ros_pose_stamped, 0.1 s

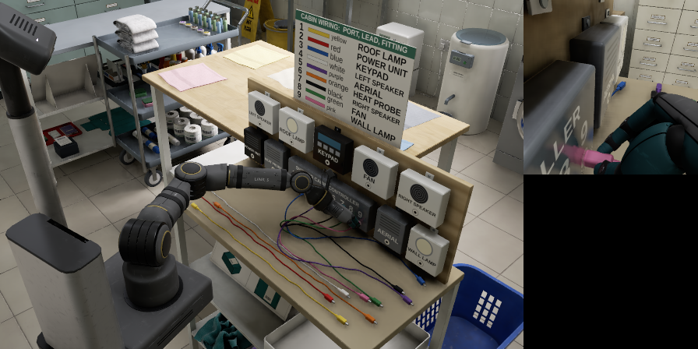R 593 -302 69, 58 -27 -77, -42 -91 0, 0, tips 8 31 103, 13 48 106, 6 38 53. Base. Camera -546 -762 1054, 68 48 -56, 57 -82 -1
pose: {position: {x: 0.5925, y: -0.3022, z: 0.0686}, orientation: {x: 0.919, y: -0.200, z: 0.331, w: 0.075}}
gripper: {position: 0.0000}
thumb: {thumb_x: 0.0078, thumb_y: 0.0312, thumb_z: 0.1033}
index: {index_x: 0.0133, index_y: 0.0482, index_z: 0.1057}
middle: {middle_x: 0.0056, middle_y: 0.0380, middle_z: 0.0526}
base: {forward: 0.0000, left: 0.0000, turn_left: 0.000}

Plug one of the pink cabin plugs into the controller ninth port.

pose: {position: {x: 0.5945, y: -0.3020, z: 0.0691}, orientation: {x: 0.919, y: -0.196, z: 0.334, w: 0.074}}
thumb: {thumb_x: 0.0148, thumb_y: 0.0542, thumb_z: 0.0933}
index: {index_x: 0.0182, index_y: 0.0223, index_z: 0.0927}
middle: {middle_x: 0.0056, middle_y: 0.0380, middle_z: 0.0525}
base: {forward: 0.0001, left: -0.0002, turn_left: 0.000}
